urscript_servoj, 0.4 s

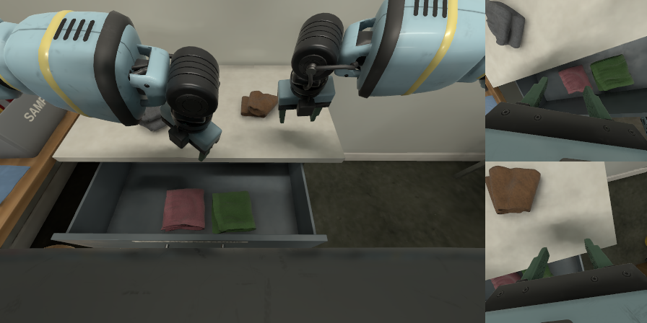R joints 132 30 -104 100 -98 82 -107, 561 -148 894, 25 -13 -96, -4 -99 13, 69. L joints 131 25 -103 114 84 -95 53, 467 127 891, 19 29 -94, -53 -77 -34, 69. Torso joints 361. Base. Head 0 58. Camera 199 -1 1247, 53 0 -85, 0 -100 0
servoj([2.2954, 0.5192, -1.8187, 1.7533, -1.7177, 1.4345, -1.8707]) # right
rq_move(95) # right
servoj([2.2887, 0.4394, -1.7962, 1.9840, 1.4664, -1.6546, 0.9265]) # left
rq_move(96) # left
set_torso([0.361])
set_base([0.000, 0.000, 0.0000])
set_head([-0.0017, 1.0114])

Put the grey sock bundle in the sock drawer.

servoj([2.2956, 0.5184, -1.8187, 1.7529, -1.7176, 1.4348, -1.8704]) # right
servoj([2.2886, 0.4403, -1.7962, 1.9844, 1.4661, -1.6543, 0.9262]) # left
set_base([0.000, 0.022, -0.0001])
set_head([-0.0016, 1.0103])
